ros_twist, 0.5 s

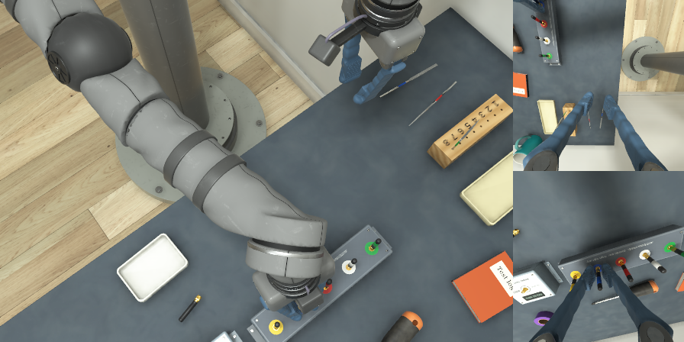R 755 -66 49, 20 5 -98, -3 100 5, 14. L 540 140 216, 0 0 -100, -100 0 0, 22. Camera 801 -167 821, -33 18 -93, 48 88 0

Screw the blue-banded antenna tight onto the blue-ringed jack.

right_twist: {linear: {x: -0.001, y: 0.000, z: -0.002}, angular: {x: -0.14, y: -0.04, z: 0.60}}
right_gripper: {position: 0.000}
left_twist: {linear: {x: 0.000, y: 0.000, z: 0.000}, angular: {x: 0.00, y: 0.00, z: 0.00}}
left_gripper: {position: 0.022}
